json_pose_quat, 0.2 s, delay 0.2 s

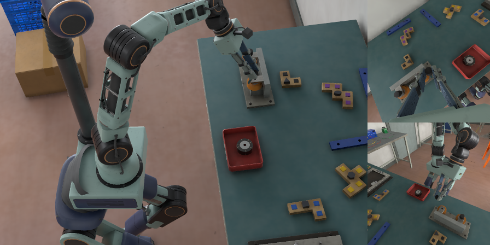R 456 281 987, 47 -13 -87, -26 -96 1, 21. Base. Camera 393 -1028 2455, -8 60 -80, 100 4 -7
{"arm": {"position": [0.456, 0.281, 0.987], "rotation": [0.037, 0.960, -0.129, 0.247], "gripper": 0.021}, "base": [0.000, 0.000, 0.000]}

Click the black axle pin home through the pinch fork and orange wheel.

{"arm": {"position": [0.456, 0.316, 0.989], "rotation": [0.051, 0.917, -0.124, 0.376], "gripper": 0.000}}
